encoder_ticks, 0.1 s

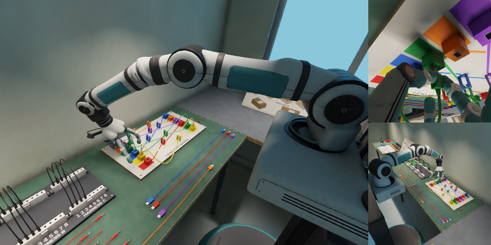R joints -14 80 43 -16 78 126, 691 91 811, -25 -35 -90, -21 -89 40, 40, tips 0 1 140, 111 -36 130, 6 25 151, -33 46 147, -112 -36 129. Torso joints 735. Base. Camera 162 532 1367, 41 -74 -54, -85 -52 7
1885,2954,2541,1861,2931,3484,40,0,1,140,111,-36,130,6,25,151,-33,46,147,-112,-36,129,735,0,0,2048

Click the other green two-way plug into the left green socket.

1884,2956,2542,1861,2929,3485,25,0,8,135,111,-37,129,-1,1,140,-33,45,147,-117,-38,124,735,0,0,2048
